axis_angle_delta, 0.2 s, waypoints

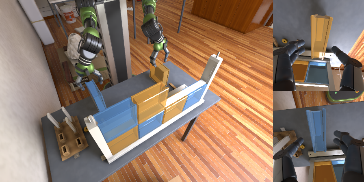R 419 -392 173, 0 2 -100, 0 100 2, 82, tips 0 -50 145, 12 49 147, -12 49 147. L 466 51 169, 14 -3 -99, 1 100 -3, 73, tips 0 45 146, 12 -45 147, -12 -45 147. Base. Camera 1016 -453 706, -58 34 -74, 53 85 -3

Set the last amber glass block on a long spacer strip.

right position: 0.0 0.0 0.0; gripper: 8.2; thumb: 0.0 0.0 0.0; index: 0.0 0.0 0.0; middle: 0.0 0.0 0.0
left position: 0.0 0.1 -2.9; gripper: 5.1; thumb: 0.0 -1.2 0.0; index: 0.0 1.2 0.0; middle: 0.0 1.2 0.0
base: 0.0 0.0 0.0
